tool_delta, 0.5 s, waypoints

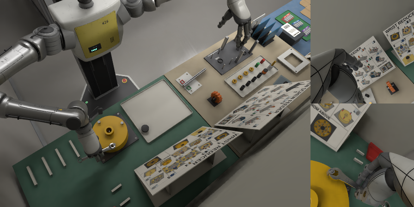R -218 938 239, -4 100 -8, 45 -5 -89, 9, tips 16 38 134, 25 62 135, 7 63 135, -11 46 60. L 333 620 655, 0 100 0, -60 0 80, 104, tips 9 10 133, 25 -112 135, 7 -113 135, -11 -113 131. Base. Camera 1025, 4 88 46, 100 -4 0

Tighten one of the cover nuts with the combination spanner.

R505498500500500500491t496517494i498491497m499493497r500499501 L500500500500500500500 B500500500
